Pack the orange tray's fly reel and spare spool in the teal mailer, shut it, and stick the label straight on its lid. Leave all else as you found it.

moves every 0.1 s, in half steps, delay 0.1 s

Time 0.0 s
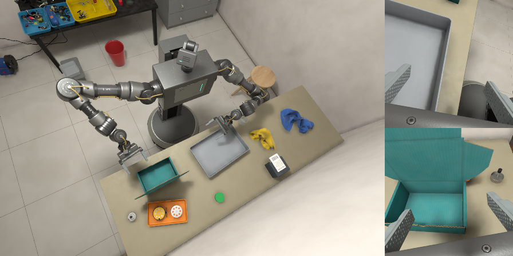C568 R467790294548559435424491436110e389717371 L583819362434565462445493583110e672793427

hold
R500494500 L500494500
R500482500e500482500 L500482500e500482500
R500464500e500464500 L500464500e500464500
R500450500e501450502 L500450500e502452499
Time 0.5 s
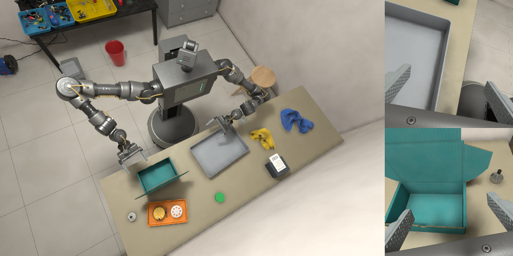C568 R467787294548559435424491436110e389716371 L583817362434565462445493583110e672792427

R500446500e501450504 L500446500e502450496
R501450502e501454504 L500450500e500454497
R500458500e500458500 L500458500e500458500
R500464500e497462497 L498464501e498462504
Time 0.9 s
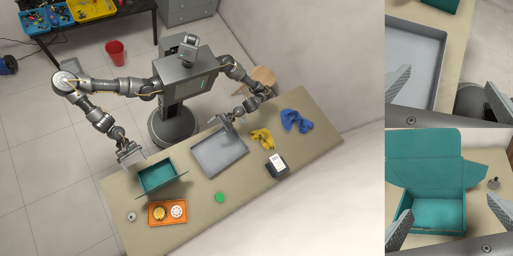C568 R468777294548559435424491436110e389706371 L583806362434565461445493583110e673782426

R500476500e496472493 L500476500e498470507
L500490500
hold
hold
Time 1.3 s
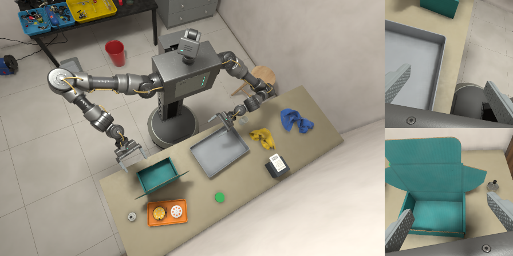C568 R468773294548559435424491435110e389700370 L583802362434565462445493583110e672776427

hold
hold
L523496502500498500490
L551490504500494500500
